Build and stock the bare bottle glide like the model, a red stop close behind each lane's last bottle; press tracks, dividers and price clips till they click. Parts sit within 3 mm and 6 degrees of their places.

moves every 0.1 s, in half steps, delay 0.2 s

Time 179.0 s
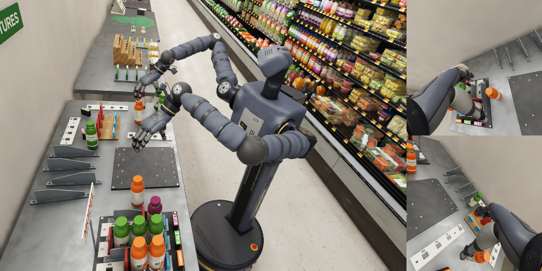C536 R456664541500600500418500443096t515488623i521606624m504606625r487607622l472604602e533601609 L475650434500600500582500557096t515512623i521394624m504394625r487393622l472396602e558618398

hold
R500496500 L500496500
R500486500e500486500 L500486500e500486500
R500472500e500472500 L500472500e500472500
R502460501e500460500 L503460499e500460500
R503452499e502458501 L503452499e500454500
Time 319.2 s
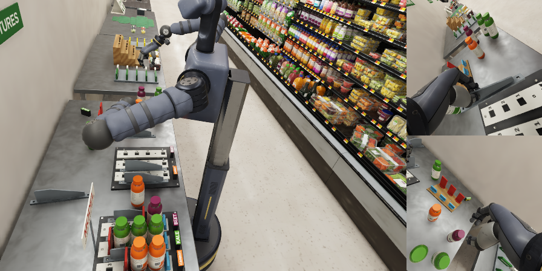C536 R441651613500600500407500462032t515523624i524570626m506570625r490540566l478539559e537578633 L445695507500600500524500403000t515460624i524447626m506446626r490457556l478459551e441630405

L530560507
L513544501
L503524499
L501512498
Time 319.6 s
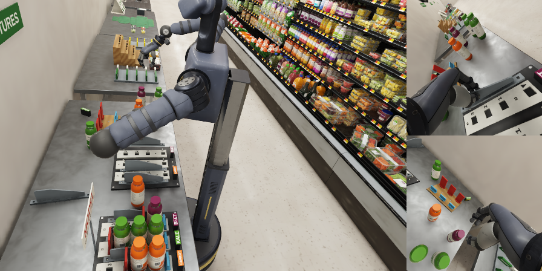C536 R441651614500600500407500462032t515523624i524570626m506570625r490540566l478540559e537578633 L453707509500600500520500402000t515460624i524447626m506446626r490457556l478459551e444639408

hold
L500500500
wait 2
L499502502502498501500
L499504502505496504500
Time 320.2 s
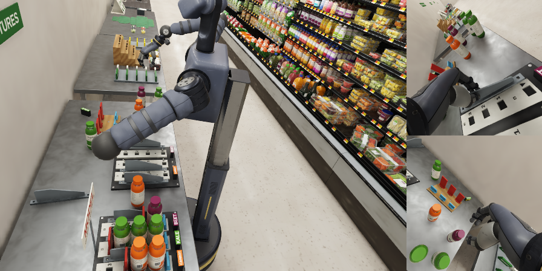C536 R441651613500600500407500462032t515523624i524570626m506570625r490540566l478539559e537578633 L453709509500600500520500402000t515460624i524447626m506446626r490457556l478459551e444640408

L500510500
L500512500
L500514500
L500514500
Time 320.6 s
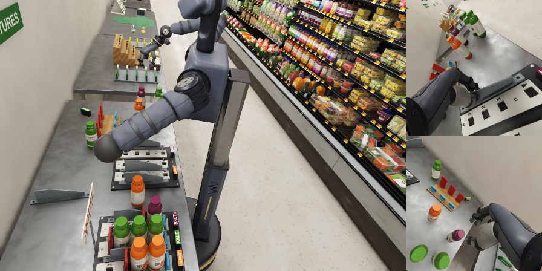C536 R441651613500600500407500462032t515523624i524570626m506570625r490540566l478539559e537578633 L453710509498600502522503403000t515460624i524447626m506446626r490457556l478459551e446642407

L500512500498500499500
L500508500
L501506498496500498500
hold
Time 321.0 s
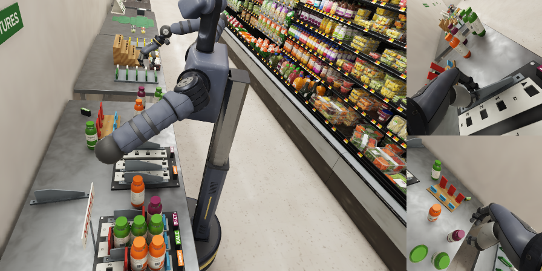C536 R441651613500600500407500462032t515523624i524570626m506570625r490540566l478539559e537578633 L453713509498600502522502402000t515460624i524447626m506446626r490457556l478459551e447644408

L501502498498500499500
hold
L500500500
hold
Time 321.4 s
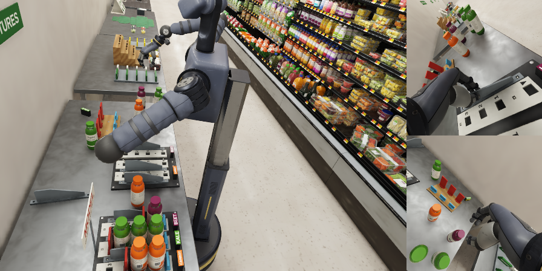C536 R441651614500600500407500462032t515523624i524570626m506570625r490540566l478540559e537578633 L453714509499600500522500402000t515460624i524447626m506446625r490457556l478459551e446643409

L500502500t504476490i497513494m499512494
L500508500t506463480i495520490m498518489r500500501l500500501
L501514498500498500500t508455471i493524487m498523485
L502520496t508455470i493524487
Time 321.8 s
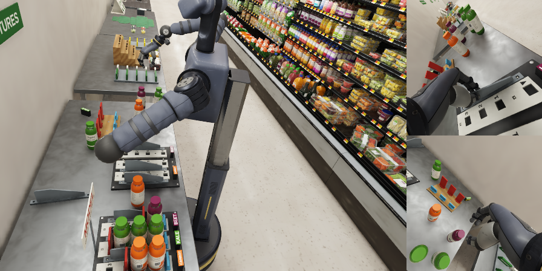C536 R441651613500600500407500462032t515523624i524570626m506570625r490540566l478540559e537578633 L453714509499600500522500402000t515460624i524448625m506447625r490457556l478459551e446644409

L502526496m497522486r500500499
Lt508455470l500500499
L502524496496500498500
hold
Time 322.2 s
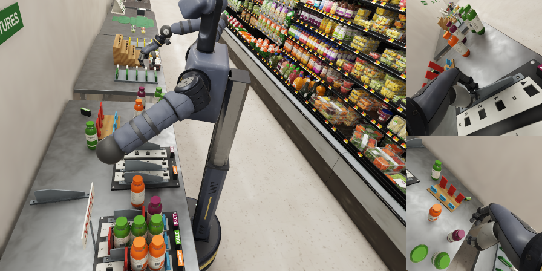C536 R441651613500600500407500462032t515523624i524570626m506570625r490540566l478540559e537578633 L453715509498600501523501403000t514460624i524448625m506448625r490457556l478459552e447644409

hold
R487504485500492500500t500502501i500498500m500498500 Lt506464480i495518491m498517490
R475512467500484500500t500506499i499496499m500497499 L500522496t502487495i498506497m499506497
R459526444500482500500t500502500i500499500m500499500 Lt500501500i500499500m500499500
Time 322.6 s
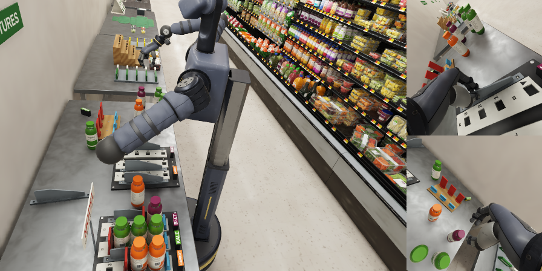C536 R441651613500600500408500462032t515523624i524570626m506570625r490540566l478539559e536579634 L453715509498600501523501403000t514460624i524448625m506448624r490457556l478459551e447644409

R447538428500484500500 L500516496t500502500i500498500m500498500
R443546417500484500500 L500490496t500502500i500497500m500497500
R444546416500484500500 L499454493500498500500t500503500i500496500m500496500e488474492
R448544415500484500500 L494436475500492500500t501508500i500490500m500491500r500502504l501501504
